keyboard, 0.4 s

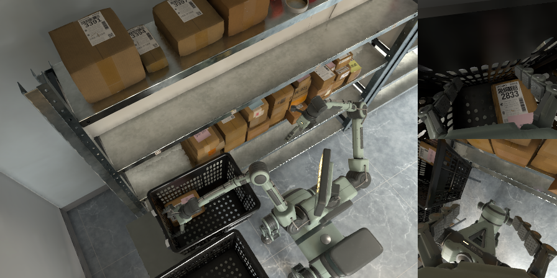R 362 1467 774, -31 94 -13, 69 32 65, 116. L -272 1693 390, -61 78 -17, -44 -15 88, 116. Camera 2669, -3 89 46, 100 4 0

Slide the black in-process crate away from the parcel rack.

L> a64 f1 s31 k2 q2 j4 x1
